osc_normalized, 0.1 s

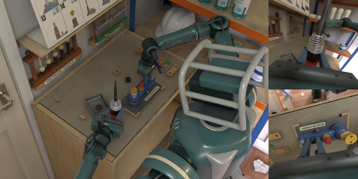R 434 -244 970, -1 0 -100, 0 100 0, 21. L 386 44 1088, 32 -94 -9, -95 -32 0, 35. Base. Camera -99 639 2101, 37 -54 -76, -80 -60 4

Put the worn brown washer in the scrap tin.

[0.043, 0.069, 0.089, 0.001, -0.001, -0.129, 0.79, 0.000, 0.000, 0.000, 0.000, 0.000, 0.000, 0.53, 0.000, 0.000, 0.000]
